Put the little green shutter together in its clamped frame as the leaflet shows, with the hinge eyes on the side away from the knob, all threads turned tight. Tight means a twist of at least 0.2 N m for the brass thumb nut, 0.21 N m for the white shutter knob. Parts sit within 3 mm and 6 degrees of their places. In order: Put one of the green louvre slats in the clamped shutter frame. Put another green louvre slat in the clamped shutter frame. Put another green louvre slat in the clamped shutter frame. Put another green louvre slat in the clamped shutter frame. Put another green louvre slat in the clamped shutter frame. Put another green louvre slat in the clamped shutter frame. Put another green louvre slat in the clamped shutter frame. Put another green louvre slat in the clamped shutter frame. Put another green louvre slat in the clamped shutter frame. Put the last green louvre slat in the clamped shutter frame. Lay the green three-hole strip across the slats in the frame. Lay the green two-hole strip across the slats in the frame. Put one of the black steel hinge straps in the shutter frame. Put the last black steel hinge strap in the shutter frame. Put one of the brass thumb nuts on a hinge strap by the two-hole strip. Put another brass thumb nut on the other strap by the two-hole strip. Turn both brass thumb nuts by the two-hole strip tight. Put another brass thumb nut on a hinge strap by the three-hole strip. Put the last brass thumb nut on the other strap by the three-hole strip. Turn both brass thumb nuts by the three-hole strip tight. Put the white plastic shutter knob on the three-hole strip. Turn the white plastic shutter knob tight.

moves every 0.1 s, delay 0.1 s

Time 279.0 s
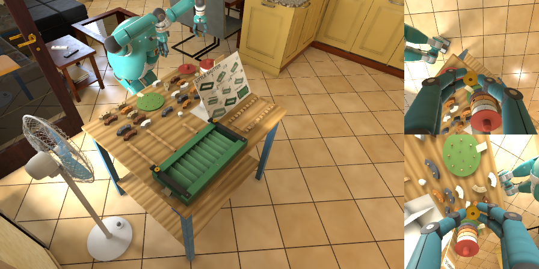C547 R442706612500600500447500585017t500483645i512517646m488517646e379673582 L496720705500600500600500496017t500518645i512484646m488482646e491679778

B501540525
B501540525
B501539525
B501539525
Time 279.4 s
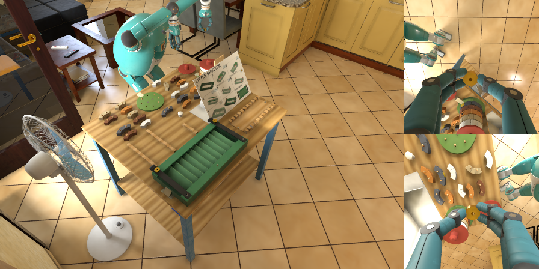C547 R458706632500600500441500581017t500483645i512517646m488517646e398673597 L505720730500600500600500504017t500518645i512484646m488482646e495679802

B501538524
B501537524
B501536523
B501534522
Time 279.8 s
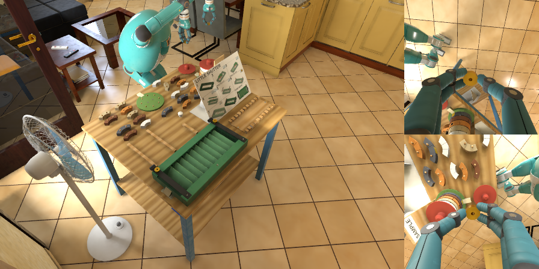C547 R472706653500600500435500576017t500483645i512517646m488517646e415673614 L511720753500600500599500511017t500518645i512484646m488482646e496679825

B501533521
Li500509496m500509497 B501532521
B501530520
B501529518
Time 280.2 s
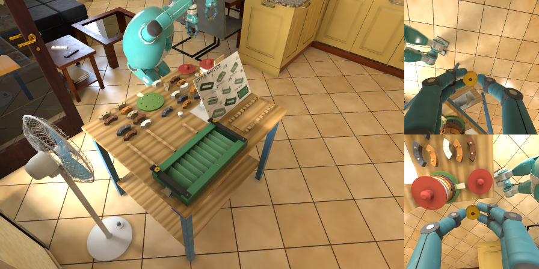C547 R483706672500600500430500572017t500483645i512517646m488517646e429673629 L516720775500600500598500518017t500518645i512484646m488482646e496679845

Lt500488495i500509497 B501527517
Lt500487495i500510497m500510497 B501525516
B501523515
B501521513
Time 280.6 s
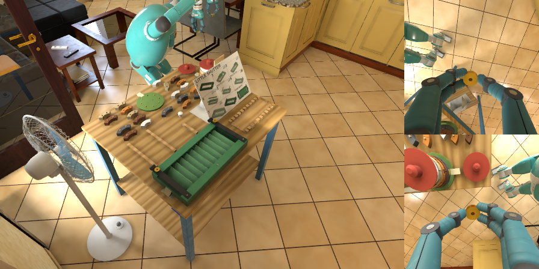C547 R492706688500600500426500568017t500483645i512517646m488517646e439673642 L519720793500600500597500523017t500517645i512484646m488482646e495679862

B501518512
B501516510
B500514509
Lt500488495i500509496m500509497 B500512508
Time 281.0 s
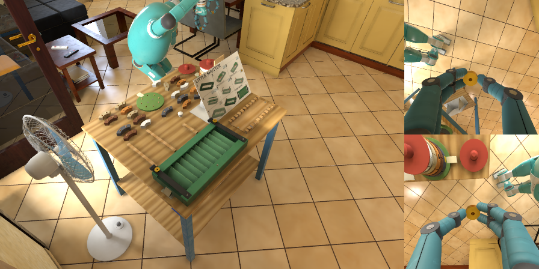C547 R497706699500600500424500565017t500483645i512517646m488517646e446673651 L520720805500600500596500526017t500517645i512484646m488482646e494679873

B500509506
Lt500489496i500509497 B501507504
Lt500488496 B501505503
Lt500487495i500510497m500510497
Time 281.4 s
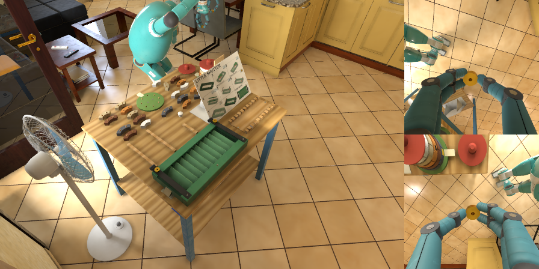C547 R499706705500600500423500563017t500483645i512517646m488517646e449673656 L520720811500600500596500528017t500517645i512484646m488482646e493679879

hold
Lt500488495m500509497
Lt500489496i500509497
hold
